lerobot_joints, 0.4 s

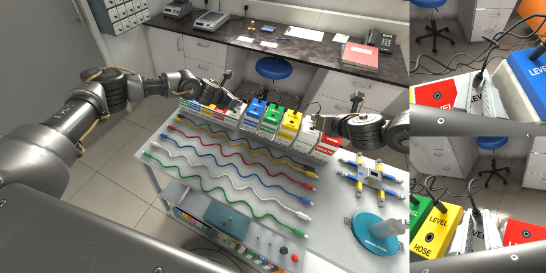R joints 92 41 -114 102 -19 -35 -66, 693 -214 147, 78 25 -58, 31 -95 0, 16. L joints 76 26 -94 76 -21 -15 -92, 746 81 99, 64 -50 -58, -62 -79 0, 16. Torso joints 745. Base. Camera 123 24 615, 60 20 -78, 32 -95 0
{"right_j1.pos": 92.4, "right_j2.pos": 41.4, "right_j3.pos": -114.2, "right_j4.pos": 102.0, "right_j5.pos": -19.4, "right_j6.pos": -34.7, "right_j7.pos": -65.5, "right_grip.pos": 14, "left_j1.pos": 75.6, "left_j2.pos": 25.8, "left_j3.pos": -93.6, "left_j4.pos": 75.9, "left_j5.pos": -21.4, "left_j6.pos": -14.9, "left_j7.pos": -91.8, "left_grip.pos": 14, "t1.pos": 744.5, "forward.pos": 0.0, "left.pos": 0.0, "turn_left.pos": 0.0}

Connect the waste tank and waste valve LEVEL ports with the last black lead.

{"right_j1.pos": 100.3, "right_j2.pos": 45.2, "right_j3.pos": -115.3, "right_j4.pos": 110.3, "right_j5.pos": -32.8, "right_j6.pos": -24.3, "right_j7.pos": -63.4, "right_grip.pos": 14, "left_j1.pos": 81.3, "left_j2.pos": 34.6, "left_j3.pos": -95.4, "left_j4.pos": 85.5, "left_j5.pos": -32.3, "left_j6.pos": -6.6, "left_j7.pos": -93.3, "left_grip.pos": 14, "t1.pos": 745.5, "forward.pos": 0.1, "left.pos": 0.0, "turn_left.pos": 0.0}
